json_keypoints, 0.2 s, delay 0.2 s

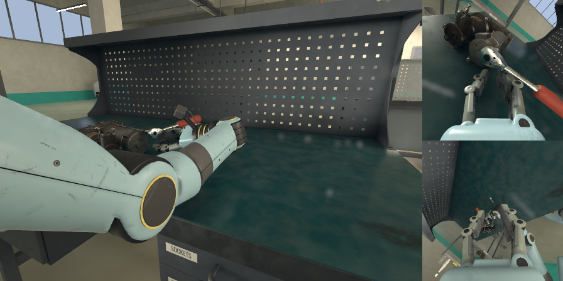R 701 -25 370, 28 40 -87, -69 -55 -47, 34. L 644 442 36, -3 97 -23, 86 14 49, 18. Head 26 16. Camera 167 41 214, 87 42 -27, 44 -90 0
{"right": {"points": [667.1, -72.8, 474.9, 719.1, -9.8, 383.0, 682.1, -39.5, 357.4]}, "left": {"points": [646.8, 325.8, 63.9, 660.2, 445.1, 45.0, 627.2, 439.7, 26.5]}, "head": [0.450, 0.271]}

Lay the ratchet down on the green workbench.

{"right": {"points": [666.5, -72.9, 475.2, 718.6, -9.8, 383.3, 681.6, -39.6, 357.8]}, "left": {"points": [636.9, 328.7, 66.9, 650.6, 445.0, 34.3, 614.1, 440.1, 23.8]}}
